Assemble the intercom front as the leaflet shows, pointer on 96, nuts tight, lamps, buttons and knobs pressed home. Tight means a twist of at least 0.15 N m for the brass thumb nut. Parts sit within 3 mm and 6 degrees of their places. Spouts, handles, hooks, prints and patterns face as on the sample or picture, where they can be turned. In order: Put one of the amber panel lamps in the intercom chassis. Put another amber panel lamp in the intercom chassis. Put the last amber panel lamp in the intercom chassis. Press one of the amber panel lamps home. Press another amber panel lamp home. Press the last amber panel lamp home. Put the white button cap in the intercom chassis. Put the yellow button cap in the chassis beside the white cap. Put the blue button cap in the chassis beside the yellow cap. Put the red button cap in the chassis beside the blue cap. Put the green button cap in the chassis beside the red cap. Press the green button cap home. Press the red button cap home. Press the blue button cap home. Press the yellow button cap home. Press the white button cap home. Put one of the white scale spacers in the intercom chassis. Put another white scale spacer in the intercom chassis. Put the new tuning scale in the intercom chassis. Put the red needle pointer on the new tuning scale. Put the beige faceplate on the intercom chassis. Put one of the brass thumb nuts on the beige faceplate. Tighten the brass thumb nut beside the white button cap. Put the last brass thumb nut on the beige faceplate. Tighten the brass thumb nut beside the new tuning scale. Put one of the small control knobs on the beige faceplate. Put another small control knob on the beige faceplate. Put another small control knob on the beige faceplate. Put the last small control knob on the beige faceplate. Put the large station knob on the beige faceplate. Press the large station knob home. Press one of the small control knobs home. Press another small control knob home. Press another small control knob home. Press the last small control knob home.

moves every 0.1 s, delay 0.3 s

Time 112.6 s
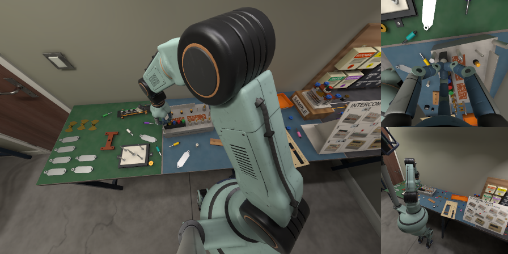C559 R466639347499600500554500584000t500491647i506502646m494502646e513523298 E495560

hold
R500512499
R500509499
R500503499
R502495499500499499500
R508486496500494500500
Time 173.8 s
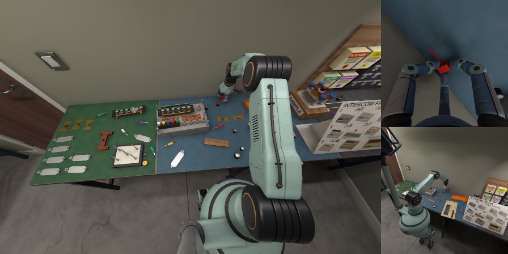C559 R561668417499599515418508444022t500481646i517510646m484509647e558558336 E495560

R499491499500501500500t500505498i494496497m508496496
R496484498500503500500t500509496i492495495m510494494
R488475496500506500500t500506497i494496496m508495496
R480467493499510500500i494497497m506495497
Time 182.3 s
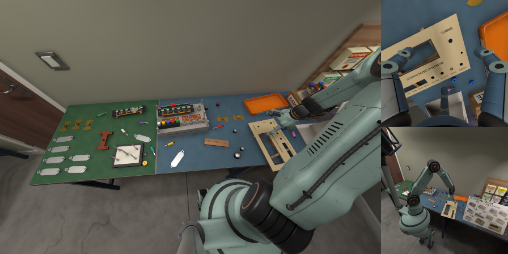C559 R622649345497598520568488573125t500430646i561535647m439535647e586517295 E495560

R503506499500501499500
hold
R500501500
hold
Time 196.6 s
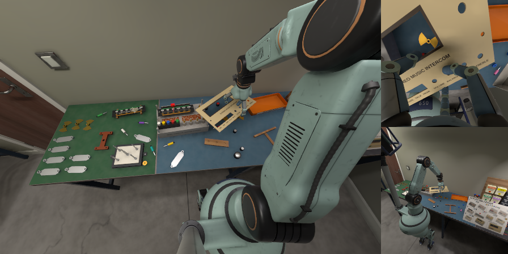C559 R565630369515599505593488465068t500443646i502503638m444534647e555513299 E495560

R493496503500503501500
R497498501
Ri499502500
R500499500501500501500i501499499
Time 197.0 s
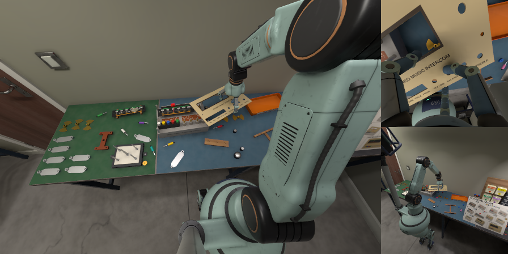C559 R559628372516599504589488456068t500443646i503504639m444534647e552514300 E495560

hold
hold
hold
Rt499520499i501501501 B498504500
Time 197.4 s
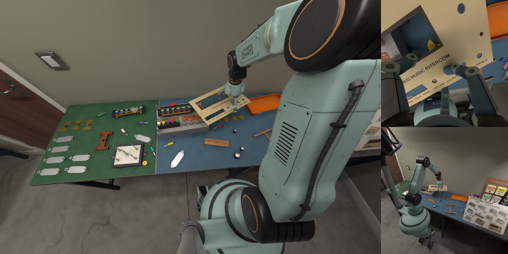C559 R558628372515599504588489455069t500443646i502505639m444534647e551514300 E495560

B494510500
Ri500503501 B490516499
B487522499
B484527499
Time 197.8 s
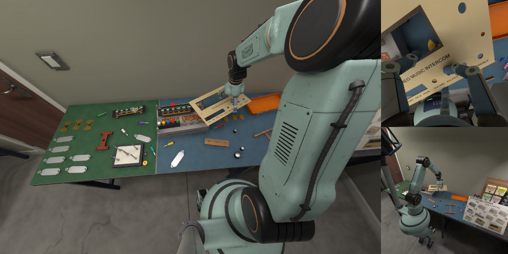C559 R558629372515599504588489455069t500443646i503504639m444534647e551514300 E495560

B482531500
B481533499
B481534499
Rt499520499i500502501 B482533499
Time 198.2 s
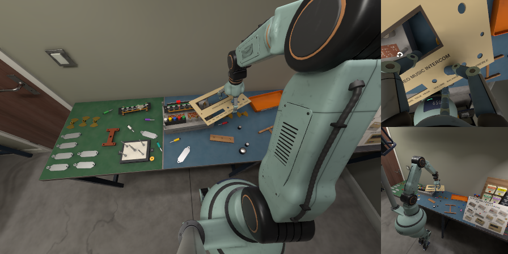C559 R558629372515599504588489455070t500443646i503506639m444534647e551514300 E495560

B483530499
B484527499
B487522500
B490516500
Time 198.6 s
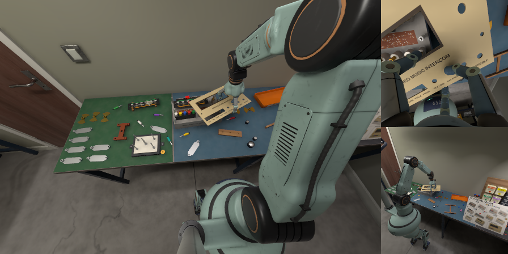C559 R558628372515599504588489455070t500443646i502507639m444534647e553514302 E495560

Rt499520499i499501500m521475498 B494510500
hold
hold
hold
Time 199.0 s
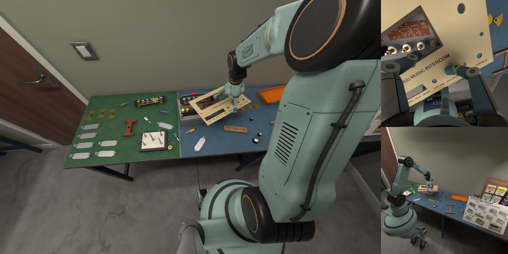C559 R558628372515599504588488455071t500443646i502508640m444534647e553514301 E495560

hold
hold
R497499500500501500500
R494500502500503500500
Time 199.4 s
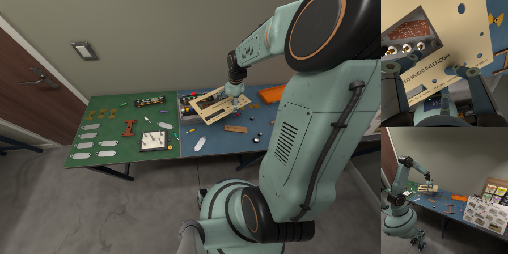C559 R558629372515599504588489455071t500443646i502508639m444534647e551514300 E495560

R489501505500505501500
R484502506500507501500
R479503507500509500500t499519499i499501500
R475503509501511500500
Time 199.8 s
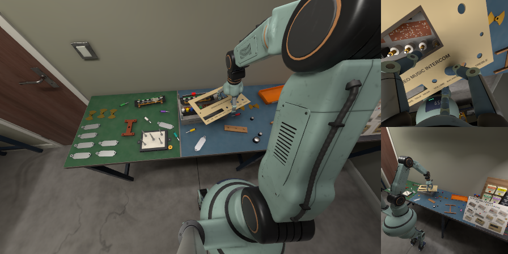C559 R556629372515599504587488452071t500443646i502508639m444534647e551514301 E495560

R473506510501513500500
R472507511500513501500t499519499i500501500m522476498
R474508510500512501500t499520499i500491498m524479499
R478507508500510500500t499520498i504494500m522477498
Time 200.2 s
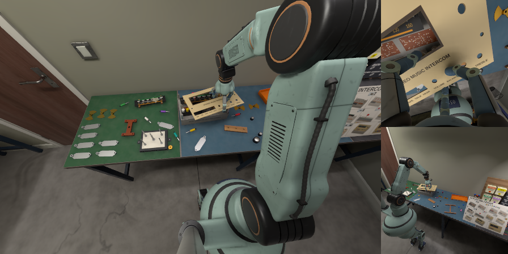C559 R547630376516599502579488439072t500443646i501509639m444534647e547517305 E495560

R483506506501508500500t499520498i500493498m523478498
R488505504501506501500t499519498i503502501m520474498
R494504502t499519498i502504502
R498502501
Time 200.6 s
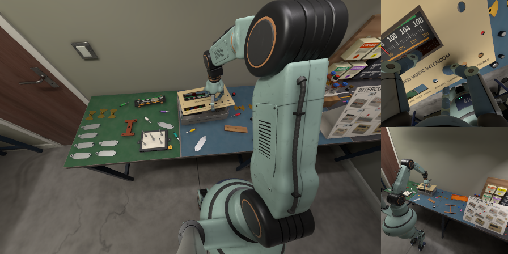C559 R536634380517599498567488427067t500443647i502503638m446536646e542523311 E495560

Rt499519499i501504502m519472499
R500500500
Rt499520498i499502500
R500499500
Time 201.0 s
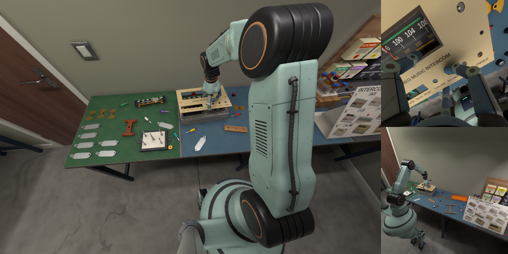C559 R533636381516599498564488424069t500443646i503506639m446536646e540525312 E495560

hold
Rt499520499i499502500m521473498
hold
R500499500500501500500
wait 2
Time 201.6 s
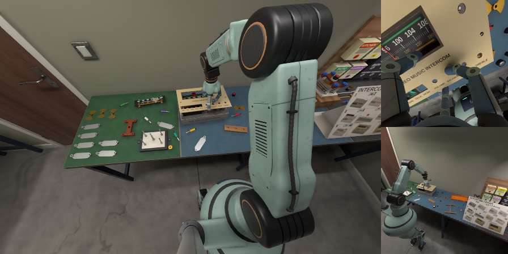C559 R533636381516599498564488424071t500443646i502508639m445535647e540525313 E495560

R500500500501500500500
R500502500t499519499i499501500
R500504501501500499500
R501506501
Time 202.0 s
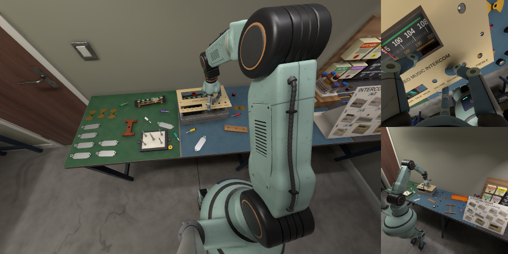C559 R533636381516599498564488424071t500443647i502509639m445535647e540525313 E495560

R500507501501500499500
R500507500
R500506500i500491498m523477499
R500505500
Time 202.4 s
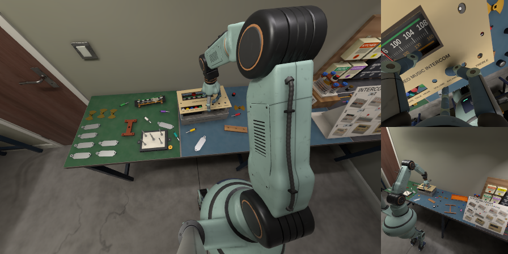C559 R534639381518598499563488424072t500443647i501510639m445534647e539526314 E495560

R500503500
R500502500
hold
hold
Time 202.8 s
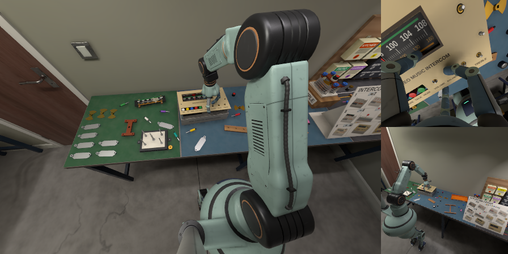C559 R534642381519598499563487424068t500443647i501503638m445535647e539528315 E495560

hold
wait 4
R500499500501500499500
R499498500501500497500
R499497499501500495500
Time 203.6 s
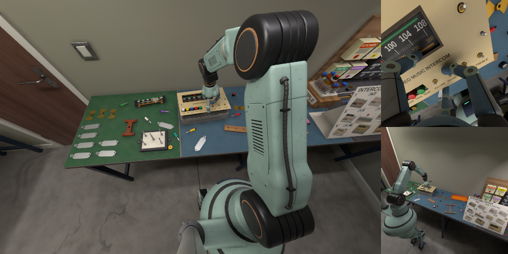C559 R534642381518598499563488424066t500443647i501501637m446536647e539528315 E495560

R499499500501500493500t499515499m517482500
R499499500501500494500t500505500m506494501
Rt500499500i501501500m499500500
R500499500500500499500t500496500i503502500m497501500
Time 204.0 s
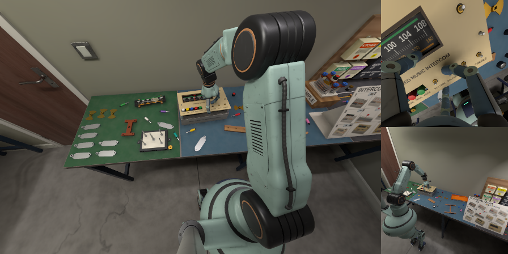C559 R534642381523597500563485423066t500443647i501501637m446536647e537528315 E495560

Rt500495500i505503501m496501500
Rt500484500i530517508m485506500
Ri546526509m485505500
Rt500492500i548527507m491502500
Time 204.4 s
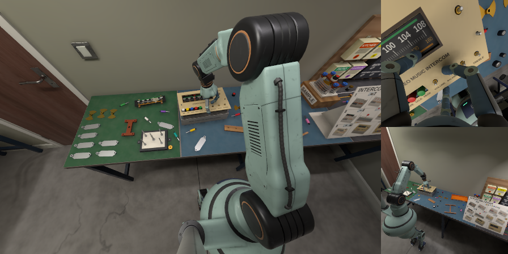C559 R534642381528596501562483423070t500441647i502502637m444538646e536529315 E495560

Ri533518501m500498500
Rt500501499i517510499m505496500
Rm506495500
Rm507495500
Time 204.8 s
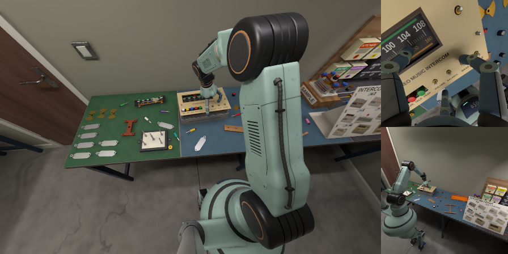C559 R534642381528596501562482423121t500427647i543525648m429543646e536529315 E495560

Rm506496500
Ri501500500
hold
hold
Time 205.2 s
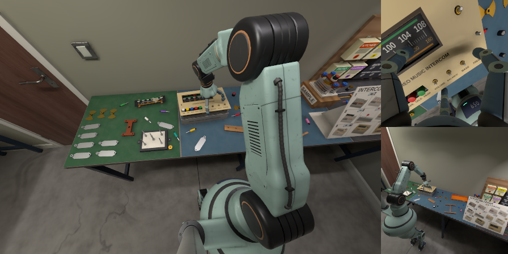C559 R534642381528596501562483423127t500427646i559534647m436537647e536529315 E495560

R500497500t500501501
R500492500
R499484499500499500500t500503501
R498479498500496500500
R495476494500490501500t500502500
